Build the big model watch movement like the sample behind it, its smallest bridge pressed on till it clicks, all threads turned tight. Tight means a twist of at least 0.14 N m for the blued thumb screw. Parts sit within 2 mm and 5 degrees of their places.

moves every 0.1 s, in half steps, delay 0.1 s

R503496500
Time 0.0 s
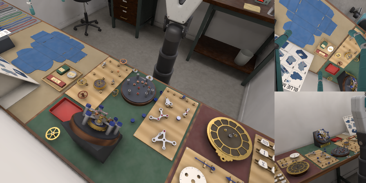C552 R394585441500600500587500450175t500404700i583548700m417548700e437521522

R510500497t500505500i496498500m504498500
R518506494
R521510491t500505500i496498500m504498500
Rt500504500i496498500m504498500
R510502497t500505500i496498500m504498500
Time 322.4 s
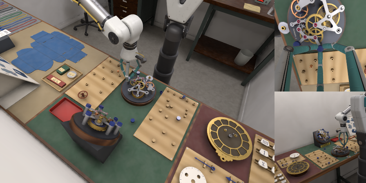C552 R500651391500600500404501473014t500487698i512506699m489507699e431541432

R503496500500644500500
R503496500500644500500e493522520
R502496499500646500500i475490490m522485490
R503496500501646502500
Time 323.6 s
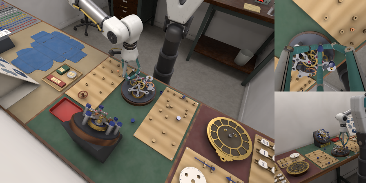C552 R500651391500600500546500589014t500487698i512507699m488506699e430553438

R503496500500646500500e499524518
R502496503500646500500
R504496502500644500500
R503496500500632500500t500510497i485493494m515492494
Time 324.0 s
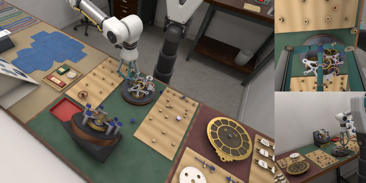C552 R500651391500600500595500530014t500487698i512507699m488506699e430557441

R503496500501602502500t500502499i497499499m502499499
R503496500501566502500t500499500i501500500m499500500
Rt500499500i501501500m499500500
R503498500500516500500t500498500i501501500m498500500
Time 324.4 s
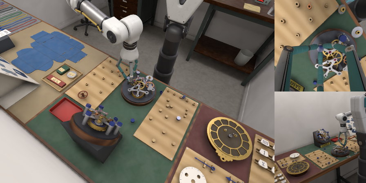C552 R500651391500600500596500471017t500486699i513507699m487508700e430561442

Rt500498500i501502500m498501500
Rt500498500
Rt500499500
Rt500499500i501500500m499501500
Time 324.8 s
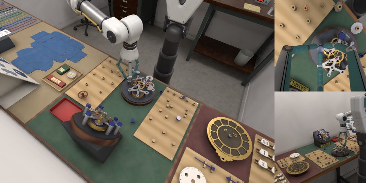C552 R500651391500600500593500464022t500483699i515509699m485509700e430562443

R504498502498482501500t500498501m499501500
R504496502498444501500i501500500m499501500e496482498
R504496502498404501500
R503494500500376500500
R503496500500362500500e495468494
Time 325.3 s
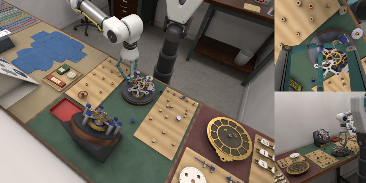C552 R500651391500600500599500486025t500481700i516509700m484509700e430560442

R503496500500358500500
R503496500500356500500
R503496500500356500500e497468492
R501496502500356500500
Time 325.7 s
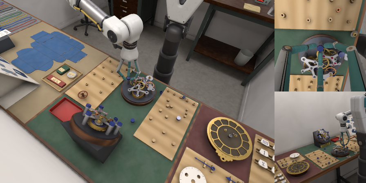C552 R500651391500600500582500557025t500481700i516509700m483510700e430556440

R503496500498356501500
R503496500498356501500e498468491
R504498502498354501500
R503498500500354500500
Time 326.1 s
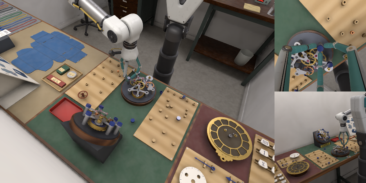C552 R500650391500600500519500598025t500481700i516509700m483510700e430551438

R503498500500354500500
R503498500500356500500e500472493
R503498500500356500500
R501498502500356500500
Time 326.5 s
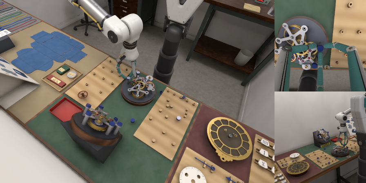C552 R500650391501600500444500583025t500481700i516509700m483510700e430547436

R503498500500356500500e503472490
R503498500500356500500
R503498500500356500500
R503498500500356500500
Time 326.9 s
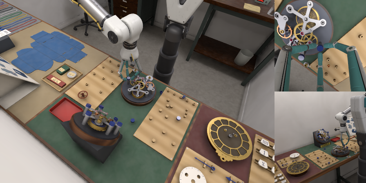C552 R500650391500600500402500520025t500481700i516509700m483510700e431543433

R502498503500354500500e502474493
R504498502500354500500
R504498502500354500500
R503498500500356500500e504474489
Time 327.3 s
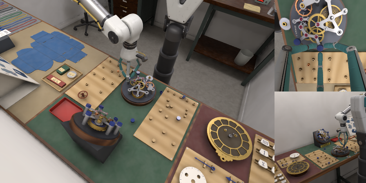C552 R500650391500600501416500445025t500481700i516509700m483510700e431539431

R503498500500356500500
R503498500500356500500
R503500500500356500500e504474492
R503500500500356500500
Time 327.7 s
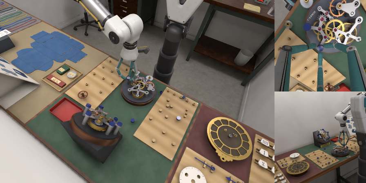C552 R500650391500600500478500402025t500481700i516509700m483510700e433535429

R503500500500356500500
R504500502500368500500t500505500i496498500m504498500
R504502502500398500500m505497500e507474490
R503500500500432500500t500506500i496497500e514462482
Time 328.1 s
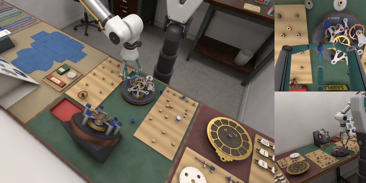C552 R500651391500600500552500415023t500482700i515509700m484509700e434532426

Rt500501500i496497500m505497500
Rt500506498i493495497m508496497
Rt500513495i484490493m517491493
Rt500521491i476486488m525487488
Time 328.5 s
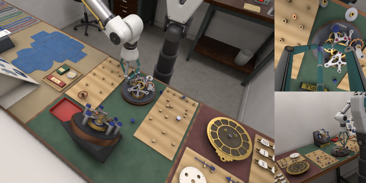C552 R500651391500600500575500433017t500485700i513507700m487507700e436527424

Rt500520492
Rt500518493i476486489
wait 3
R506496501
hold
hold
R506496501500542500500
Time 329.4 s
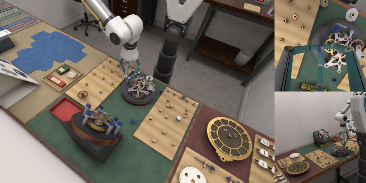C552 R500651391500600500575500434014t500487699i512507699m488506699e436527423

R504496499500586500500m525488489
R503496500500622500500e487520520
R504496502500638500500
R504496502500642500500
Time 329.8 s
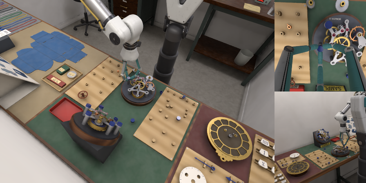C552 R500651391500600500540500409014t500487699i512507699m489507699e435529424

R506496501500644500500e489522519
R504496499500644500500
R504496499500646500500
R504496499500646500500
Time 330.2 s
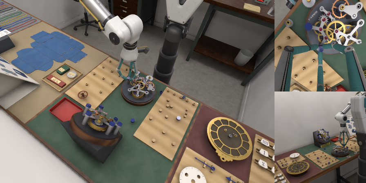C552 R500651391500600500465500406014t500487699i512507699m489507699e434532427

R503496500500644500500e487522523
R503496500500644500500
R503496500501644502500
R503496500501646502500i475487489
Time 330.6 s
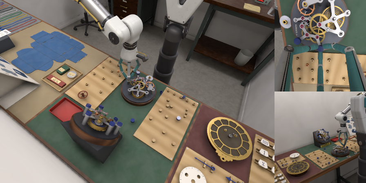C552 R500651391501600500409501458014t500487699i512507699m489507699e432536429

R503496500500646500500t500514495i478489490m521489490e491524522
R503496500500644500500t500511497i482492493m517491493
R503496500500644500500i482491492
R503496500500644500500t500512496e493524520
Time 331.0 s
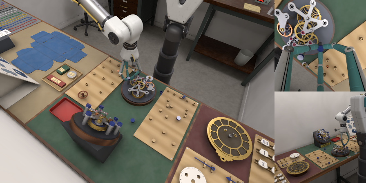C552 R500651391501600500406500533015t500487699i512508699m489507699e431540431

R503496500500646500500i482490492m518491492
R503496500500644500500
R503496500501644502500t500513496i480489492m518490492e491526522
R503496500501644502500i479489491
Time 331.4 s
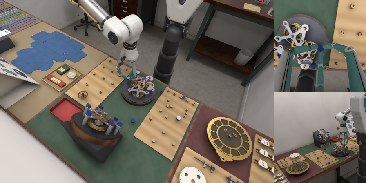C552 R500651391501600500456500590015t500487699i512507699m489508699e430544434

R503496500501646502500t500514495m519489491e497522515
R503496500500646500500
R503496500500646500500
R504496502500644500500e496526521
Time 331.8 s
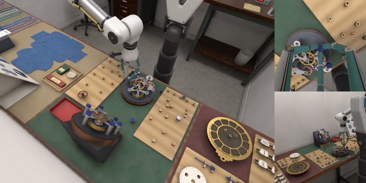C552 R500651391501600500532500595014t500487699i512507699m489507699e430548436

R504496502500644500500
R504496502501644502500
R504496502501644502500e497520515
R504496502500644500500
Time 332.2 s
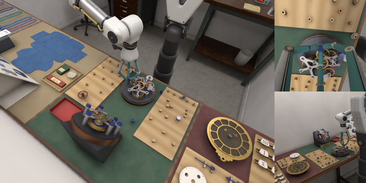C552 R500651391500600500589500545014t500487699i513507699m489507699e430553438

R504494502500640500500t500512496i482492493m515491494
R504496502500612500500t500504499i494497498m505497498
R504494502500578500500t500499500i501500500m500501500
R504496502500542500500t500499500i501501500m499501500
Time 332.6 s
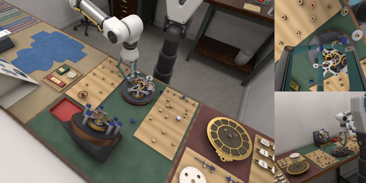C552 R500651391500600500597500477016t500486699i513507699m488507699e430557440

R504496502500520500500t500498500i502501500m499501500
Ri502501500m498501500
Rt500498500i503501500m498501500
hold
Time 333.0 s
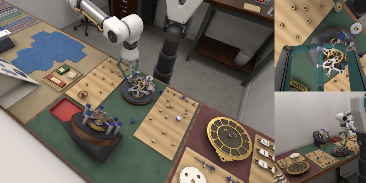C552 R500651391500600500594500465021t500483700i515508699m486509700e430558441

Ri501501500m498501500
Rt500499500
hold
Rm499500500
R501500502
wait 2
R503498500500456500500e497486500
R503498500500412500500
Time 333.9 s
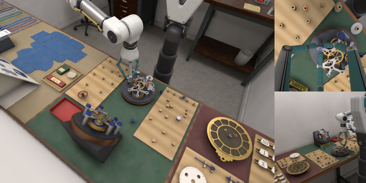C552 R500651391500600500594500465025t500481700i517509699m484510700e430558441

R503496500498374501500
R503496500498360501500e497468492
R503496500498354501500
R503494500500354500500
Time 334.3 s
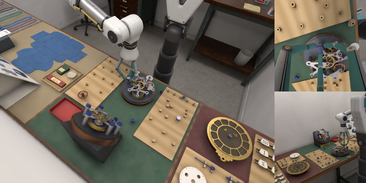C552 R500651391500600500596500527025t500481700i517509699m484510700e430555439

R503496500500352500500e498466491
R503496500501352502500
R503496500500352500500
R503496500500352500500
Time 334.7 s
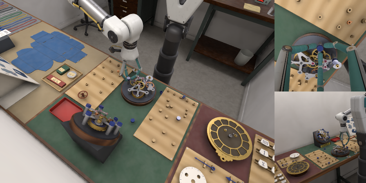C552 R500651391500600500548500588025t500481700i517509699m484510700e430550437

R503498500500354500500e500472493
R503498500498352501500
R503498500498352501500
R503498500500352500500e501470492
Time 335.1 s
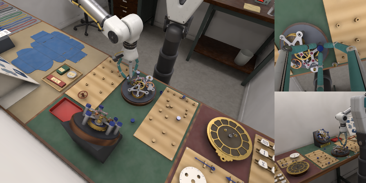C552 R500651391500600500471500596025t500481700i517509699m484510700e430546435

R503498500500352500500
R501498502500354500500
R503498500500352500500
R504498502500352500500e503470490
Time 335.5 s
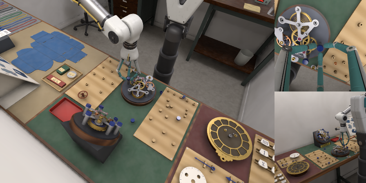C552 R500651391500600500412500547025t500481700i517509699m484510700e431541432

R504498502500352500500
R503498500500352500500
R503498500500354500500
R503498500500354500500e506476491
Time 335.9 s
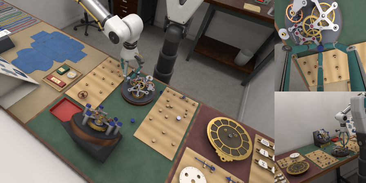C552 R500651391500600500405500469025t500481700i517509699m484510700e432537430

R503500500500352500500
R503500500500352500500
R501500502500352500500e509472488
R501500502500358500500t500503500i497499500m503498500
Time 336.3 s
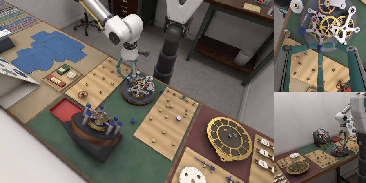C552 R500651391500600500455500411025t500481700i517509699m484510700e433534428

R501500502500386500500t500505500i496498500m505497500
R504500502500422500500t500505500i496498500
R504500502500458500500t500505500i496498500m505497500
R503500500500480500500t500504498i495497498m505497498
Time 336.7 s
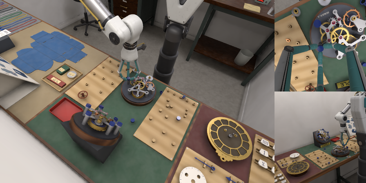C552 R500651391500600500512500401018t500485700i514508700m487508700e434530426

Rt500510496i487491494m514492494
Rt500517493i479486490m523488489
Rt500519493i477485489m525487489
hold
R504498502498508501500t500521492i473482487m528485487
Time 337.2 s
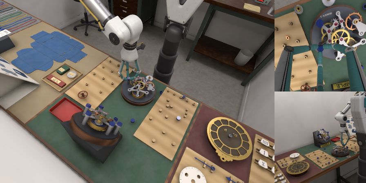C552 R500651391500600500518500402014t500487699i512508699m489506699e435530426

R504496502498544501500t500527488i466478481m535482481
R504496502500588500500t500528488i465478481m536481481
R503496500500622500500m536480480e489522519
R504496499500640500500i465477480
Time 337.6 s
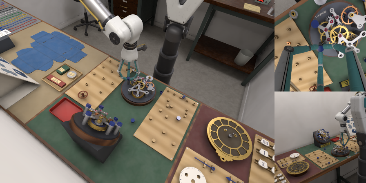C552 R500651391500600500491500400013t500488698i512508699m489507699e434531426

R504496499500646500500
R504496499500648500500e489522519
R503496500500650500500
R503496500500650500500
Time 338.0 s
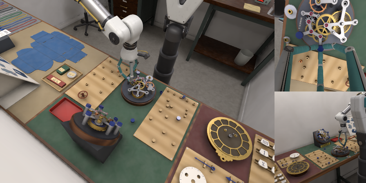C552 R500651391500600500424500435013t500488698i512507699m490507699e433535429

R503496500500650500500
R502496499500648500500e491526522
R502496499500648500500
R502496499500650500500
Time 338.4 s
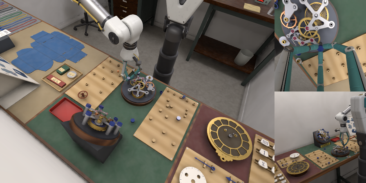C552 R500651391501600500400501509013t500487698i512507699m490507699e431540431

R502496499500650500500e495524519
R502496499500646500500
R500496500501624502500
R500496500501598502500
